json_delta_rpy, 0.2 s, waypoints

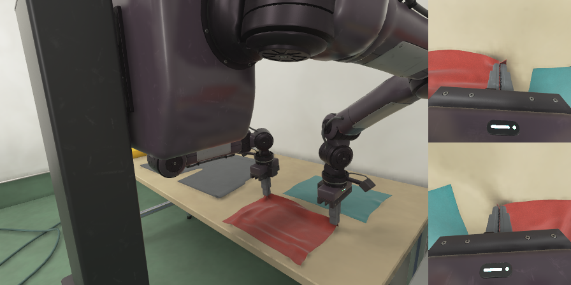R 502 -99 34, 11 0 -99, -99 0 -11, 2. L 512 161 35, 11 0 -99, 99 0 11, 2. Base. Camera -191 -405 455, 61 75 -24, 77 -64 -5

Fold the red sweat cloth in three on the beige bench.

{"right": {"position": {"x": -7.0, "y": -0.6, "z": 5.0}, "rotation": {"roll": -0.3, "pitch": -3.4, "yaw": 0.0}, "grip": 0.01}, "left": {"position": {"x": -7.0, "y": -0.6, "z": 10.0}, "rotation": {"roll": 0.1, "pitch": -2.9, "yaw": 0.0}, "grip": 0.04}, "base": {"forward": 0.0, "left": -0.2, "turn_left": 0.0}}
